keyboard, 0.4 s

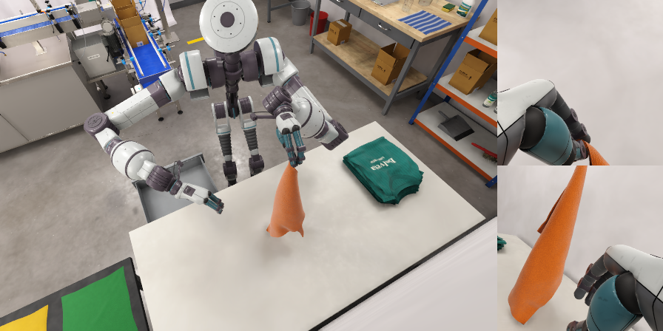R -193 1018 533, 47 88 -6, 75 -43 -49, 36, tips 21 30 153, 30 86 155, 6 86 154. L 113 693 517, 21 58 -79, -14 81 56, 0, tips 19 -50 153, 30 -65 156, 6 -58 151. Base. Camera 2094, -4 81 59, 100 5 0

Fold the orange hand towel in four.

R> d46 r14 w25 k15 q3 j5
